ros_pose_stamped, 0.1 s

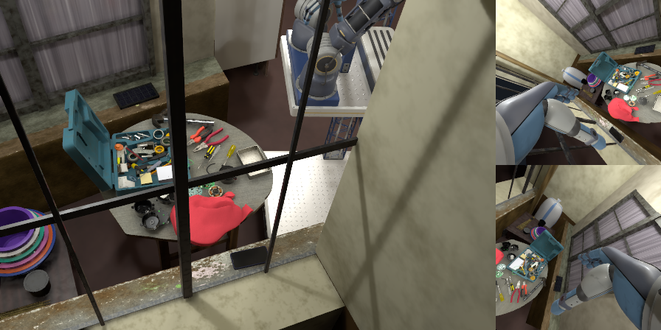R 501 54 1025, 0 0 -100, 100 0 0, 81, tips 13 -10 103, 18 89 104, 3 90 105, -11 90 102. L 296 354 970, 0 0 -100, -100 0 0, 81, tips 13 10 103, 18 -89 104, 3 -89 105, -11 -90 102. Camera 642 1551 1801, -9 -62 -78, -100 6 7
right_pose: {position: {x: 0.5008, y: 0.0540, z: 1.0247}, orientation: {x: -0.707, y: -0.707, z: 0.000, w: 0.000}}
right_gripper: {position: 0.0806}
right_thumb: {thumb_x: 0.0125, thumb_y: -0.0103, thumb_z: 0.1033}
right_index: {index_x: 0.0178, index_y: 0.0890, index_z: 0.1043}
right_middle: {middle_x: 0.0033, middle_y: 0.0896, middle_z: 0.1053}
right_ring: {ring_x: -0.0106, ring_y: 0.0899, ring_z: 0.1022}
left_pose: {position: {x: 0.2959, y: 0.3538, z: 0.9702}, orientation: {x: 0.707, y: -0.707, z: 0.000, w: 0.001}}
left_gripper: {position: 0.0806}
left_thumb: {thumb_x: 0.0126, thumb_y: 0.0103, thumb_z: 0.1033}
left_index: {index_x: 0.0178, index_y: -0.0890, index_z: 0.1043}
left_middle: {middle_x: 0.0034, middle_y: -0.0895, middle_z: 0.1053}
left_ring: {ring_x: -0.0106, ring_y: -0.0901, ring_z: 0.1021}

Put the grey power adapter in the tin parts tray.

right_pose: {position: {x: 0.5008, y: 0.0536, z: 1.0221}, orientation: {x: -0.707, y: -0.707, z: 0.000, w: 0.000}}
left_pose: {position: {x: 0.2959, y: 0.3534, z: 0.9676}, orientation: {x: 0.707, y: -0.707, z: 0.000, w: 0.000}}
